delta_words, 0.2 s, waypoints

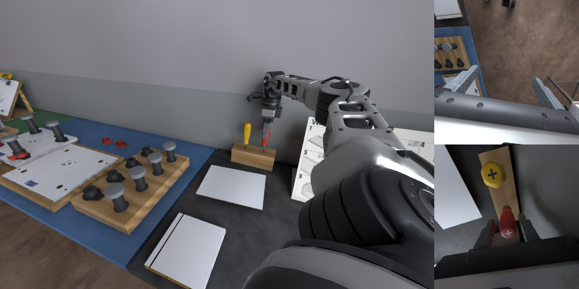R 204 336 645, 1 100 2, 37 -2 93, 48. L -466 14 36, 0 100 0, -64 0 -77, 110. Base. Head -50 31. Camera 1302, 0 52 85, 100 0 0

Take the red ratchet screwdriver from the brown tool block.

R down 25 tipaway 0 L right 0 B500500500
